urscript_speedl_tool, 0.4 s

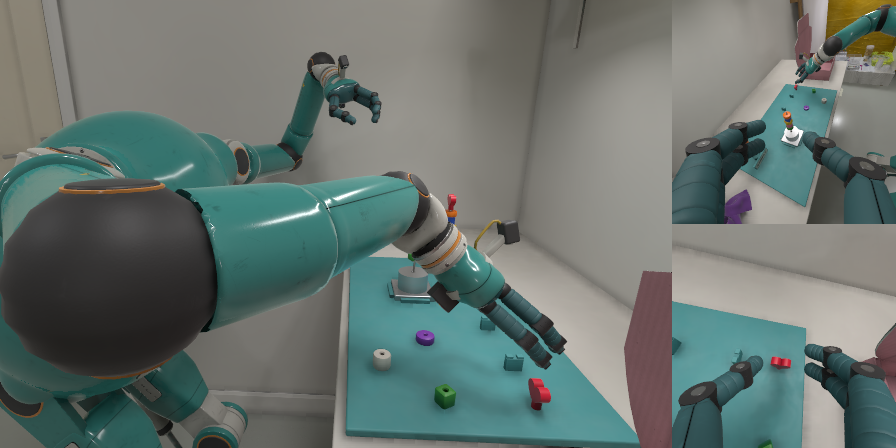R 236 256 410, 72 70 -4, 12 -19 -97, 45, tips 0 -32 145, 12 30 147, -12 30 147. L 60 -1 904, 43 52 -74, -90 23 -36, 40, tips 0 29 146, 12 -28 147, -12 -28 147. Base. Camera 362, 0 27 96, 100 -2 0

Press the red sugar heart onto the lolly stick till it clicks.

speedl(in_tool([-0.015, 0.006, 0.027, -0.03, -0.04, 0.03]), a=5) # right
rq_move(164) # right
set_thumb([0.000, 0.000, 0.000]) # right
set_index([0.000, 0.000, 0.000]) # right
set_middle([0.000, 0.000, 0.000]) # right
speedl(in_tool([0.000, 0.000, 0.000, 0.00, 0.00, 0.00]), a=5) # left
rq_move(174) # left
set_thumb([0.000, 0.000, 0.000]) # left
set_index([0.000, 0.000, 0.000]) # left
set_middle([0.000, 0.000, 0.000]) # left
set_base([0.000, 0.000, 0.000])
